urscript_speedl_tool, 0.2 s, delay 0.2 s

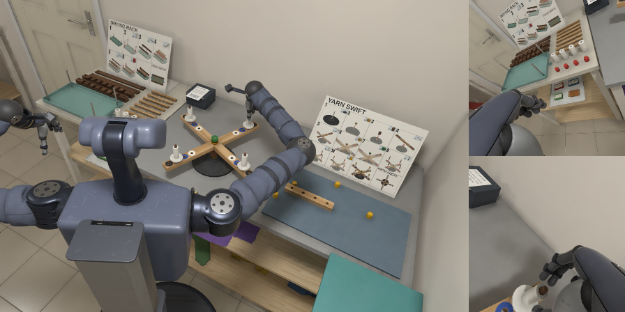R 124 825 1124, -1 100 4, 24 -4 97, 34, tips 15 22 124, 24 72 125, 6 71 125, -10 40 65, -22 40 58. L -581 767 831, 0 100 0, -1 0 -100, 96, tips 15 12 123, 21 -106 124, 4 -106 125, -13 -107 122, -28 -104 102. Base. Camera 1009, 5 69 72, 100 -7 0

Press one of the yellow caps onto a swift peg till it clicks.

speedl(in_tool([-0.180, -0.059, -0.009, -0.03, -0.01, 0.14]), a=5) # right
rq_move(154) # right
set_thumb([0.000, 0.000, 0.000]) # right
set_index([0.000, 0.000, 0.000]) # right
set_middle([0.000, 0.000, 0.000]) # right
set_ring([0.000, 0.000, 0.000]) # right
set_little([0.004, -0.005, 0.004]) # right
speedl(in_tool([0.000, 0.000, 0.000, 0.00, 0.00, 0.00]), a=5) # left
rq_move(0) # left
set_thumb([0.000, 0.000, 0.000]) # left
set_index([0.000, 0.000, 0.000]) # left
set_middle([0.000, 0.000, 0.000]) # left
set_ring([0.000, 0.000, 0.000]) # left
set_little([0.000, 0.000, 0.000]) # left
set_base([0.000, 0.000, 0.00])
